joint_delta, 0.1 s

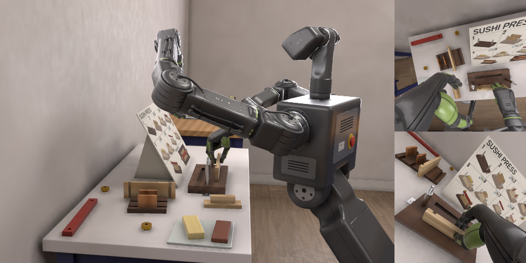R joints 99 35 -99 127 -121 68 -111, 406 -32 86, 1 -3 -100, 86 52 -1, 7, tips 15 34 124, 24 56 126, 6 56 125, -10 42 56, -22 42 51. L joints 118 44 -84 90 124 -108 117, 408 148 315, -38 -67 -64, -33 -55 77, 75, tips 15 -2 124, 24 -92 125, 6 -92 125, -10 -40 66, -22 -39 59. Torso joints 381. Base. Camera -461 1305 528, 57 -79 -21, -81 -59 2

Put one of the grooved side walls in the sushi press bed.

R495498498501492501506493t501514495i499492497m500494498r500500500l500500500 L500500500500500500500501t500500500i500500500m500500500r500500500l500500500 B500500500
